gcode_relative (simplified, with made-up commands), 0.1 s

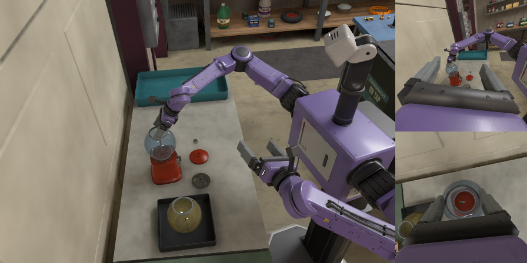R 631 -402 281, 55 -15 -82, -27 -96 0, 80. L 413 77 559, 7 -99 -7, -92 -4 -38, 94. Base. Camera 735 632 1222, -19 -70 -69, -95 32 -6

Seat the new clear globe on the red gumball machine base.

T1 G91 G1 X-1.0 Y0.0 Z-0.7 A0.0 B0.0 C0.0 S75.0
